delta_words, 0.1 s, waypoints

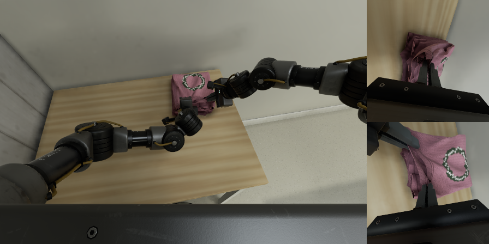R 119 607 504, -42 82 39, -11 -47 88, 3. L 7 621 482, -5 58 82, -7 -82 57, 5. Base. Head 0 58. Camera 697, 0 85 53, 100 0 0

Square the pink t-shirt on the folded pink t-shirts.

R down 1 tipaway 0 open 1 L left 3 up 1 near 1 ccw 3 tipleft 2 close 5 B500500500 E502500
